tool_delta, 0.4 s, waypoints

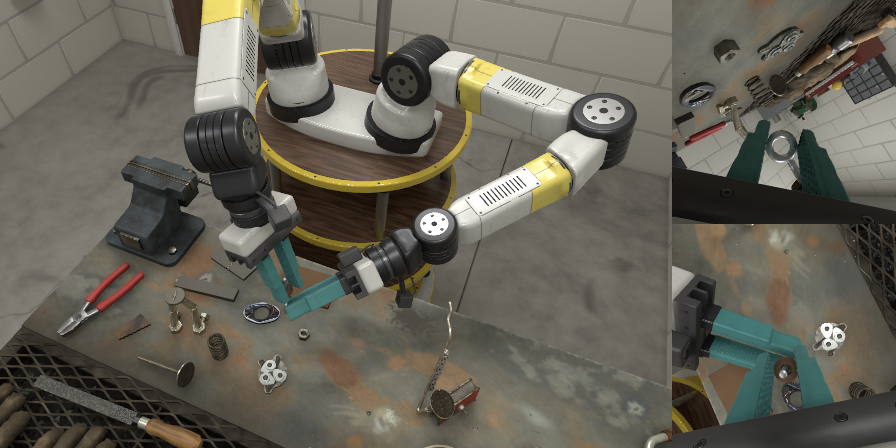R -73 666 448, 25 95 -19, -59 -1 -81, 24. L -67 724 447, -89 24 -38, 10 -71 -70, 30. Camera 1722, 0 76 65, 100 0 0

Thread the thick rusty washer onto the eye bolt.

R494500517501500499510 L500500500500500500470
